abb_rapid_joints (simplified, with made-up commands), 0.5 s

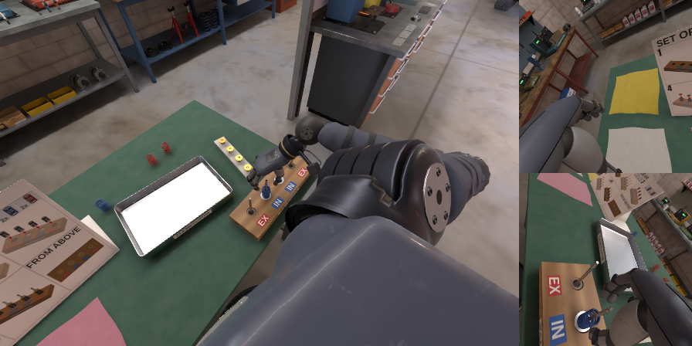R joints -45 53 28 126 83 -59 -47, 307 -340 109, 2 3 -100, 61 79 3, 46, tips 16 16 125, 24 77 125, 6 77 126, -10 40 66, -21 40 59. L joints 75 112 -68 119 73 -68 47, 370 560 341, 0 0 -100, -82 -57 0, 96, tips 15 12 123, 21 -106 124, 4 -106 125, -13 -107 122, -28 -104 102. Torso joints 823. Base. Head -50 55. Camera 96 -55 674, 37 -44 -82, -77 -64 0
T_ROB_R: MoveAbsJ [-44.6,52.7,27.8,125.6,83.4,-58.9,-46.8], v10, fine, tool0;
T_ROB_R: g_MoveTo 45.6;
T_ROB_R: Set_thumb [15.5,16.3,124.7];
T_ROB_R: Set_index [23.6,76.8,125.5];
T_ROB_R: Set_middle [6.0,76.9,125.6];
T_ROB_R: Set_ring [-9.6,40.0,65.7];
T_ROB_R: Set_little [-21.0,39.5,59.0];
T_ROB_L: MoveAbsJ [75.5,112.4,-68.1,119.2,72.7,-68.0,47.1], v10, fine, tool0;
T_ROB_L: g_MoveTo 96.0;
T_ROB_L: Set_thumb [15.1,12.0,123.1];
T_ROB_L: Set_index [21.1,-105.7,124.2];
T_ROB_L: Set_middle [4.0,-106.2,125.3];
T_ROB_L: Set_ring [-12.5,-106.9,121.6];
T_ROB_L: Set_little [-28.1,-104.4,102.2];
Set_torso [823.3];
Set_base [0.0,0.0,0.0];
Set_head [-50.0,54.9];

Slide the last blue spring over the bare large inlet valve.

T_ROB_R: MoveAbsJ [-44.2,57.3,36.9,130.2,88.6,-64.6,-39.1], v150, fine, tool0;
T_ROB_R: g_MoveTo 45.4;
T_ROB_R: Set_thumb [15.6,16.0,124.7];
T_ROB_R: Set_index [23.6,77.2,125.4];
T_ROB_R: Set_middle [6.0,77.0,125.6];
T_ROB_R: Set_ring [-9.6,39.9,65.6];
T_ROB_R: Set_little [-20.7,39.6,59.1];
T_ROB_L: MoveAbsJ [75.4,112.3,-68.3,119.2,72.6,-67.8,47.2], v10, fine, tool0;
Set_torso [824.3];
